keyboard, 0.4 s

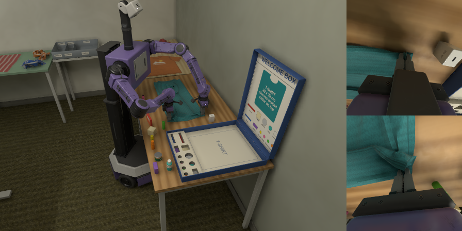R -35 1035 1366, 1 100 0, 23 0 -97, 7. L 218 1037 1436, 1 100 0, 24 0 -97, 7. Base. Camera 1056, 0 59 80, 100 0 0

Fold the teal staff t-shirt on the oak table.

R> d1 r31 s5 k1 x2 L> r31 s6 k1 x2
